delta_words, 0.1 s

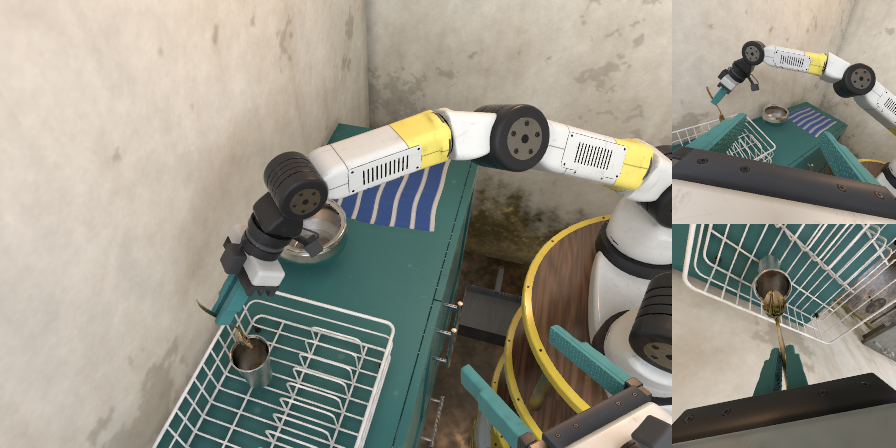R -236 696 449, -54 79 -27, 45 0 -89, 9. L 162 533 268, -42 29 86, 91 8 41, 110. Camera 963, -5 74 67, 100 7 0

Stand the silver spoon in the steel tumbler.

R right 1 down 31 away 1 tipaway 0 close 9 L right 0 tipaway 0
